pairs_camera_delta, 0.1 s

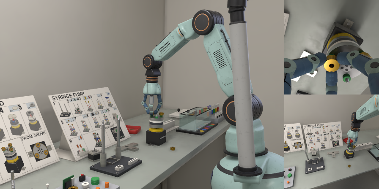R 49 88 1460, -1 99 14, 82 9 -57, 19, tips 0 -17 146, 16 8 147, -15 8 146. Base. Camera 1340, 1 -99 -13

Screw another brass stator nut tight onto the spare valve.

position x=+0 y=+0 z=+0 rotation rx=+0.0 ry=+0.1 rz=+0.0 grip=+5 thumb thumb_x=+0 thumb_y=-2 thumb_z=+0 index index_x=+1 index_y=+2 index_z=+0 middle middle_x=-2 middle_y=+1 middle_z=+0 | base forward=+0 left=+0 turn_left=+0.0
